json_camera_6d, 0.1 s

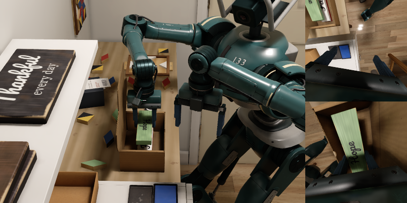R -26 74 1553, 1 85 52, -100 -1 3, 49. L 129 69 1281, -1 85 53, 93 20 -31, 110. Base. Camera 978, 0 -85 -52
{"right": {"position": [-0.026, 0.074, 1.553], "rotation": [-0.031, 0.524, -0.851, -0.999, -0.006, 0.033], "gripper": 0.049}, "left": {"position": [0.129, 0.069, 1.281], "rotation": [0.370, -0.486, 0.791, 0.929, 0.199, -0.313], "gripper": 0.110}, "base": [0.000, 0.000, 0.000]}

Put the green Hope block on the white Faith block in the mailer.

{"right": {"position": [-0.025, 0.102, 1.569], "rotation": [-0.029, 0.522, -0.852, -1.000, -0.006, 0.030], "gripper": 0.039}, "left": {"position": [0.129, 0.070, 1.281], "rotation": [0.370, -0.486, 0.791, 0.929, 0.198, -0.313], "gripper": 0.110}, "base": [0.000, 0.000, 0.000]}
